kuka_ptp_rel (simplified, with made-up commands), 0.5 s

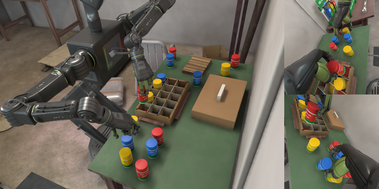R joints 92 99 -85 120 108 -62 -25, 355 -374 105, 0 0 -100, 74 67 0, 56, tips 15 11 125, 24 82 126, 6 82 126, -10 40 66, -21 39 59. L joints 123 2 -100 112 82 -56 74, 330 -154 160, 0 1 -100, -71 71 0, 40, tips 14 -19 124, 24 -74 125, 6 -74 125, -10 -42 56, -22 -42 51. Torso joints 310. Base. Camera 750 -857 821, -39 65 -65, 89 44 -10

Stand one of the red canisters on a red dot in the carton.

R: PTP_REL {A1 -1.90, A2 0.28, A3 -2.06, A4 0.49, A5 -1.14, A6 3.95, A7 -1.11}
R: GRIP(58.8)
R: SET_index({index_x 0.0, index_y 1.3, index_z 0.0})
R: SET_middle({middle_x 1.0, middle_y 2.1, middle_z 0.0})
L: PTP_REL {A1 -0.72, A2 -0.68, A3 -1.25, A4 1.13, A5 -2.89, A6 0.05, A7 2.91}
L: GRIP(25.1)
